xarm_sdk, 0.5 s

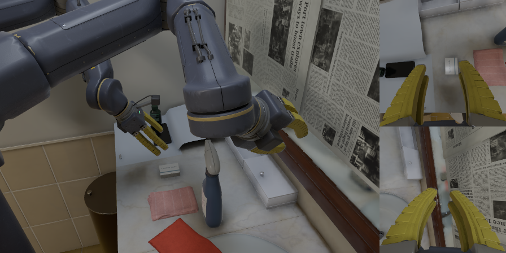R 462 -570 330, 80 -14 -58, 40 -59 70, 27. L 491 -162 122, 49 -28 -82, -59 -80 -8, 71. Camera -3 -722 647, 64 55 -54, 64 -77 -4
right.set_servo_cartesian([461.9, -570.1, 329.6, 129.8, -24.6, 60.8])
right.set_gripper_position(209)
left.set_servo_cartesian([490.5, -162.2, 122.3, -174.5, -34.2, -39.3])
left.set_gripper_position(544)

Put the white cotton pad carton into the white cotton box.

right.set_servo_cartesian([471.1, -570.4, 323.6, 127.9, -15.5, 69.5])
right.set_gripper_position(202)
left.set_servo_cartesian([498.3, -197.1, 66.8, -180.0, -28.1, -40.7])
left.set_gripper_position(540)
